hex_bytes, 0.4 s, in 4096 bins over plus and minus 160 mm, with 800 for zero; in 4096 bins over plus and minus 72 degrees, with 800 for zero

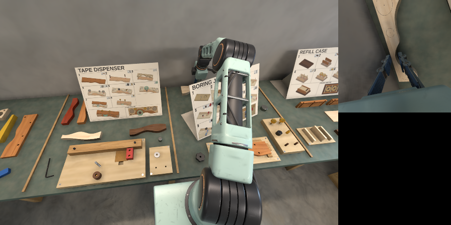R 185 649 758, -2 98 22, 7 22 -97, 26. Base. Camera 680, 0 78 62, 100 0 0

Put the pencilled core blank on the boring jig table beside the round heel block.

802802804800800800FFF800800800
